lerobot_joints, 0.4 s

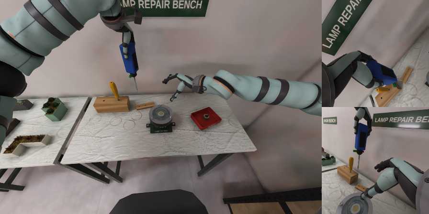R joints 78 73 -66 123 -139 31 -102, 508 -70 240, 9 66 -74, 92 24 32, 75, tips 13 -5 105, 18 83 106, 4 83 105. L joints 101 42 -51 81 105 -116 88, 591 75 357, -2 2 -100, -99 12 2, 36, tips 5 -12 104, 19 -59 105, 6 -63 105. Torso joints 233. Base. Head -4 40. Camera 150 -7 536, 67 -6 -74, -8 -100 1
{"right_j1.pos": 77.7, "right_j2.pos": 73.1, "right_j3.pos": -66.4, "right_j4.pos": 122.6, "right_j5.pos": -138.9, "right_j6.pos": 31.5, "right_j7.pos": -101.7, "right_grip.pos": 94, "right_thumb_x.pos": 12.7, "right_thumb_y.pos": -4.8, "right_thumb_z.pos": 104.8, "right_index_x.pos": 17.9, "right_index_y.pos": 83.3, "right_index_z.pos": 105.7, "right_middle_x.pos": 3.6, "right_middle_y.pos": 83.3, "right_middle_z.pos": 105.3, "left_j1.pos": 101.5, "left_j2.pos": 42.2, "left_j3.pos": -51.1, "left_j4.pos": 81.4, "left_j5.pos": 105.5, "left_j6.pos": -116.1, "left_j7.pos": 87.8, "left_grip.pos": 44, "left_thumb_x.pos": 4.8, "left_thumb_y.pos": -12.5, "left_thumb_z.pos": 103.8, "left_index_x.pos": 19.2, "left_index_y.pos": -58.6, "left_index_z.pos": 105.1, "left_middle_x.pos": 5.5, "left_middle_y.pos": -63.1, "left_middle_z.pos": 105.1, "t1.pos": 233.3, "forward.pos": 0.0, "left.pos": 0.0, "turn_left.pos": 0.0, "pan.pos": -4.4, "tilt.pos": 40.1}

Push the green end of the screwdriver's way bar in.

{"right_j1.pos": 61.8, "right_j2.pos": 72.8, "right_j3.pos": -49.5, "right_j4.pos": 123.7, "right_j5.pos": -148.6, "right_j6.pos": 25.6, "right_j7.pos": -84.4, "right_grip.pos": 93, "right_thumb_x.pos": 12.7, "right_thumb_y.pos": -4.7, "right_thumb_z.pos": 104.8, "right_index_x.pos": 17.8, "right_index_y.pos": 83.3, "right_index_z.pos": 105.7, "right_middle_x.pos": 3.6, "right_middle_y.pos": 83.5, "right_middle_z.pos": 105.3, "left_j1.pos": 109.2, "left_j2.pos": 36.7, "left_j3.pos": -61.6, "left_j4.pos": 84.6, "left_j5.pos": 111.4, "left_j6.pos": -123.0, "left_j7.pos": 114.8, "left_grip.pos": 26, "left_thumb_x.pos": 13.2, "left_thumb_y.pos": -45.5, "left_thumb_z.pos": 94.7, "left_index_x.pos": 17.1, "left_index_y.pos": -37.5, "left_index_z.pos": 97.1, "left_middle_x.pos": 5.0, "left_middle_y.pos": -52.0, "left_middle_z.pos": 102.0, "t1.pos": 232.6, "forward.pos": 0.0, "left.pos": 0.1, "turn_left.pos": 0.0, "pan.pos": -4.3, "tilt.pos": 40.1}
